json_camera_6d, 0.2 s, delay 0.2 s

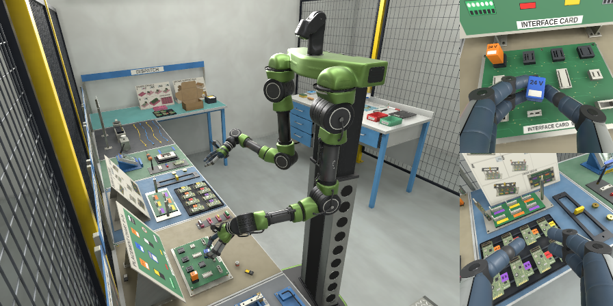R -136 59 1730, -79 57 22, -5 -43 90, 30, tips 0 -24 145, 12 23 146, -12 23 146. L -96 432 1262, -65 76 8, -27 -33 91, 14, tips 0 15 144, 12 -16 147, -12 -16 146. Base. Camera 1866, -5 -90 -43
{"right": {"position": [-0.136, 0.059, 1.730], "rotation": [-0.611, -0.700, -0.369, -0.055, -0.428, 0.902], "gripper": 0.030, "thumb": [0.000, -0.024, 0.145], "index": [0.012, 0.023, 0.146], "middle": [-0.012, 0.023, 0.146]}, "left": {"position": [-0.096, 0.432, 1.262], "rotation": [-0.711, -0.567, -0.416, -0.269, -0.327, 0.906], "gripper": 0.014, "thumb": [0.000, 0.015, 0.144], "index": [0.012, -0.016, 0.147], "middle": [-0.012, -0.016, 0.146]}, "base": [0.000, 0.000, 0.000]}

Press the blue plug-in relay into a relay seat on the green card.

{"right": {"position": [-0.136, 0.059, 1.730], "rotation": [-0.610, -0.702, -0.369, -0.055, -0.427, 0.903], "gripper": 0.030, "thumb": [0.000, -0.024, 0.146], "index": [0.012, 0.023, 0.147], "middle": [-0.012, 0.023, 0.147]}, "left": {"position": [-0.168, 0.460, 1.229], "rotation": [-0.671, -0.478, -0.567, -0.472, -0.314, 0.824], "gripper": 0.000, "thumb": [0.000, -0.012, 0.129], "index": [0.012, 0.009, 0.135], "middle": [-0.012, 0.007, 0.136]}, "base": [0.000, 0.000, 0.000]}
